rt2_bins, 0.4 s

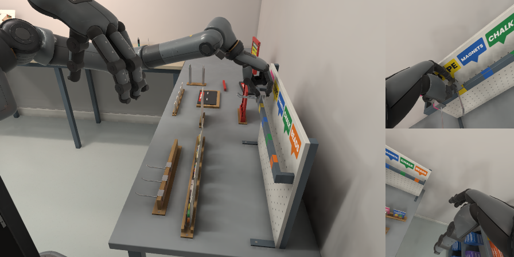R 540 22 486, 0 0 -100, 100 0 0, 96, tips 17 -13 122, 29 106 123, 6 107 125, -18 107 121. L 697 522 290, 17 2 -99, -94 -29 -16, 0, tips 28 -49 119, 26 -78 125, 6 -35 77, -12 -33 68. Base. Camera 809 -277 638, -32 78 -53, 92 39 1

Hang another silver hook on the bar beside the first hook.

0 128 128 128 128 128 128 0 128 128 128 128 128 128 128 128 128 128 128 128 129 128 126 128 127 127 255 128 128 128 128 128 128 128 128 128 128 128 128 128 128 128
